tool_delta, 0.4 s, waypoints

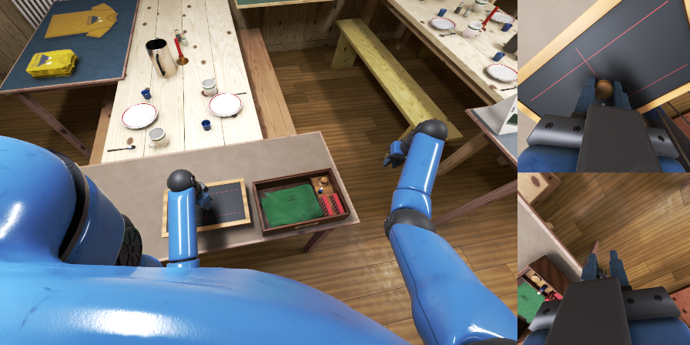R 507 705 463, 4 99 17, 98 0 -21, 22. L -209 787 331, 8 99 11, 82 0 -57, 29. Base. Camera 867, 0 86 51, 100 0 0

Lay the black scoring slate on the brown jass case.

R499501500500500500500 L541543452500501500494 B500500500
